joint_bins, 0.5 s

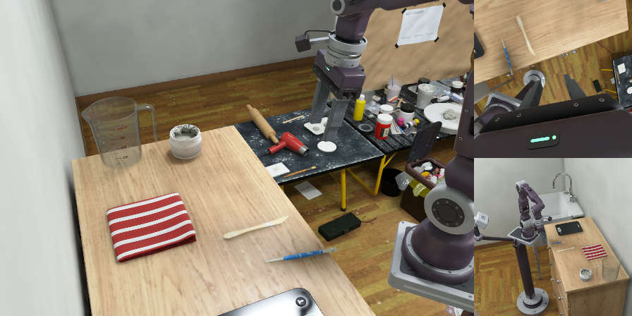R joints 25 0 5 112 4 62 119, 371 -123 182, 12 3 -99, 63 -77 5, 54. Camera 238 624 641, 32 -74 -59, -92 -39 -1

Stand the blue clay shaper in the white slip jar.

90 118 171 176 130 83 209 92
